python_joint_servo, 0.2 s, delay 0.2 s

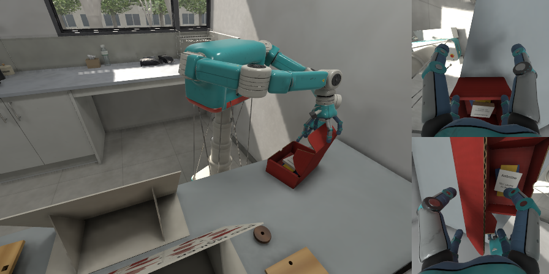R joints 91 23 -77 72 80 -82 -62, 548 -27 216, 25 -2 -97, -62 77 -17, 105, tips 0 -60 123, 59 0 124, 0 59 123, -61 0 123. L joints 63 29 -62 78 -111 87 97, 503 120 81, 0 -4 -100, 76 65 -3, 126, tips 0 73 123, 73 0 123, 0 -73 123, -73 0 123. Torso joints 496. Base. Camera 676 -798 630, -59 57 -57, 69 72 0
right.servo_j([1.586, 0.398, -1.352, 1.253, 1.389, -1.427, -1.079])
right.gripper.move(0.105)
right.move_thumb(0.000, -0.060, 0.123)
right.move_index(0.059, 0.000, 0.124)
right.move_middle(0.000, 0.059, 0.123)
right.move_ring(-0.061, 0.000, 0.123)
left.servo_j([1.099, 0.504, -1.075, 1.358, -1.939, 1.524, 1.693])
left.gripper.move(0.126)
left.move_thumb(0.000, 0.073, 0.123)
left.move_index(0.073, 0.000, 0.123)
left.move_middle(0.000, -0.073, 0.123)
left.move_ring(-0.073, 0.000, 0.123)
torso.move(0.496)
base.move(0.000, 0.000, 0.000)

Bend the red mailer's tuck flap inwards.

right.servo_j([1.577, 0.382, -1.350, 1.207, 1.401, -1.425, -1.118])
right.gripper.move(0.106)
right.move_index(0.060, 0.000, 0.123)
right.move_middle(0.000, 0.060, 0.123)
left.servo_j([1.101, 0.475, -1.113, 1.328, -1.976, 1.531, 1.715])
left.gripper.move(0.118)
left.move_thumb(0.000, 0.072, 0.123)
left.move_middle(0.000, -0.046, 0.129)
left.move_ring(-0.059, 0.000, 0.127)
base.move(0.000, 0.000, -0.001)
